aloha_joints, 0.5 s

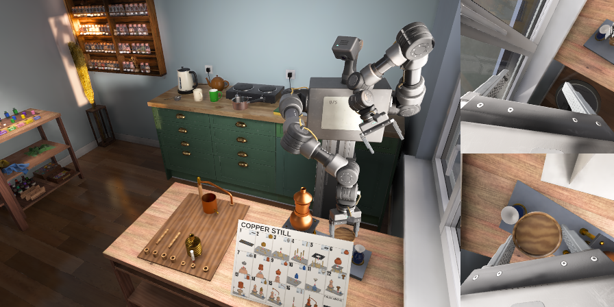R joints 89 -3 -115 74 -62 -1 -33, 563 6 130, 13 5 -99, 37 -93 0, 88. L joints 148 -7 -105 138 -70 40 -140, 323 149 437, 22 55 -80, 9 -83 -55, 110. Torso joints 814. Base. Camera 1532 -152 1079, -82 -25 -51, -25 96 -7
[2.584, -0.127, -1.836, 2.401, -1.219, 0.701, -2.449, 1.00, 1.562, -0.061, -2.000, 1.290, -1.081, -0.009, -0.568, 0.80, 0.814, 0.000, 0.000, 0.000]

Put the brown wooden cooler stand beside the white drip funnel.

[2.584, -0.127, -1.837, 2.401, -1.219, 0.701, -2.450, 1.00, 1.526, -0.069, -2.018, 1.257, -1.056, -0.024, -0.589, 0.72, 0.814, 0.000, 0.000, 0.000]
